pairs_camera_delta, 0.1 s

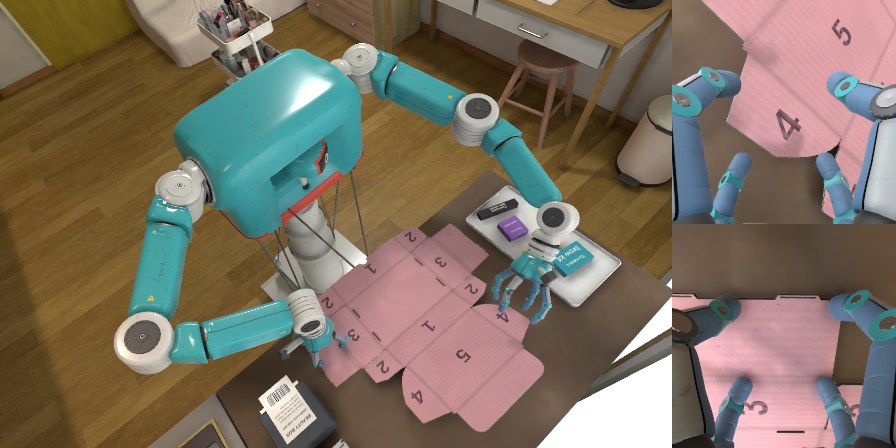R -33 291 982, 14 55 83, 11 -84 54, 80, tips 0 -47 123, 48 0 123, 0 47 123, -46 0 123. L 396 183 892, -31 91 26, -78 -9 -61, 80, tips 0 47 123, 47 0 123, 0 -47 123, -47 0 123. Base. Camera 1739, -14 -55 -82

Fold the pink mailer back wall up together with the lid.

R: position x=-1 y=+7 z=+12 rotation rx=-0.2 ry=-0.5 rz=+0.5 grip=-1 thumb thumb_x=+0 thumb_y=+0 thumb_z=+0 index index_x=-1 index_y=+0 index_z=+1 middle middle_x=+0 middle_y=+0 middle_z=+0 ring ring_x=-2 ring_y=+0 ring_z=+0 | L: position x=-7 y=+23 z=+2 rotation rx=+0.0 ry=-0.3 rz=-0.4 grip=+1 thumb thumb_x=+0 thumb_y=+0 thumb_z=+0 index index_x=+0 index_y=+0 index_z=+0 middle middle_x=+0 middle_y=+0 middle_z=+0 ring ring_x=+0 ring_y=+0 ring_z=+0 | base forward=+0 left=+0 turn_left=+0.0
